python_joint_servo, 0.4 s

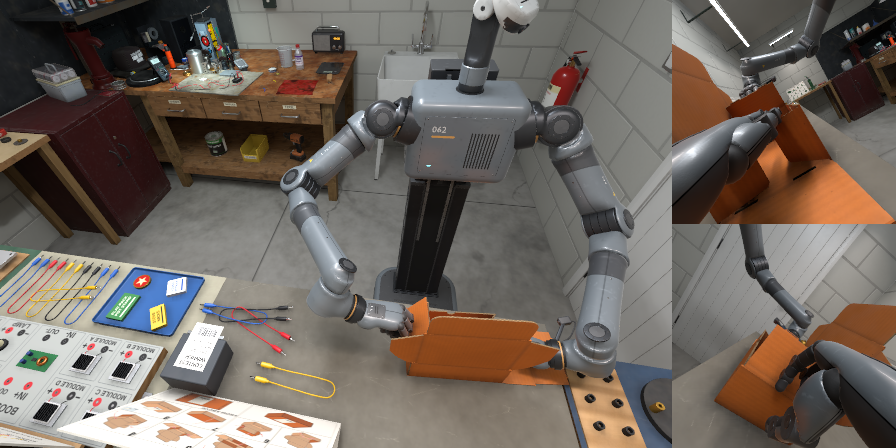R joints 30 54 -33 97 115 -64 -69, 523 -131 82, -1 39 -92, 0 92 39, 18, tips 16 20 123, 25 65 123, 6 44 75, -13 40 67. L joints 26 40 -32 81 117 -71 -78, 499 96 4, -16 -53 -84, -6 85 -52, 27, tips 53 -104 74, 33 -142 96, 6 -153 101, -22 -144 95. Torso joints 723. Base. Camera 920 -189 831, -70 -15 -70, -16 99 -4
right.servo_j([0.516, 0.947, -0.579, 1.687, 2.011, -1.116, -1.207])
right.gripper.move(0.018)
right.move_thumb(0.016, 0.020, 0.123)
right.move_index(0.025, 0.065, 0.123)
right.move_middle(0.006, 0.044, 0.075)
right.move_ring(-0.013, 0.040, 0.067)
left.servo_j([0.448, 0.700, -0.557, 1.406, 2.047, -1.234, -1.354])
left.gripper.move(0.027)
left.move_thumb(0.053, -0.104, 0.074)
left.move_index(0.033, -0.142, 0.096)
left.move_middle(0.006, -0.153, 0.101)
left.move_ring(-0.022, -0.144, 0.095)
torso.move(0.723)
base.move(0.000, 0.000, 0.000)

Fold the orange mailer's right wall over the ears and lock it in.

right.servo_j([0.610, 0.974, -0.724, 1.767, 1.782, -1.087, -1.010])
right.gripper.move(0.000)
right.move_thumb(0.019, 0.045, 0.118)
right.move_index(0.024, 0.048, 0.118)
right.move_middle(0.006, 0.044, 0.072)
right.move_ring(-0.013, 0.040, 0.064)
left.servo_j([0.453, 0.693, -0.564, 1.391, 2.039, -1.233, -1.356])
left.move_index(0.033, -0.142, 0.097)
left.move_ring(-0.022, -0.144, 0.096)
torso.move(0.722)
base.move(0.000, 0.000, 0.001)
